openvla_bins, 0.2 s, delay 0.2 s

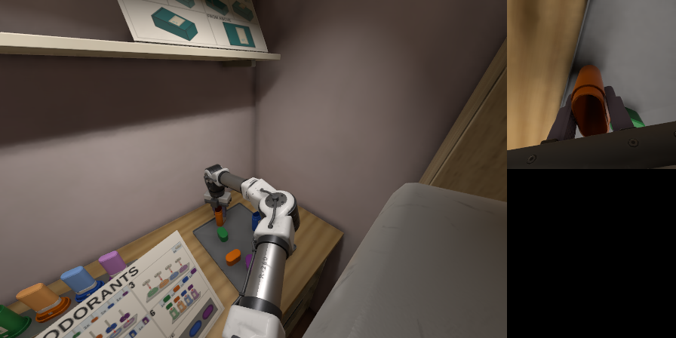R -159 210 804, 0 86 52, 97 14 -22, 35. Base. Head -42 31. Camera 652, 0 -86 -51

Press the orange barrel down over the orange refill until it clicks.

127 101 111 128 132 131 57 128 128 128 128 128
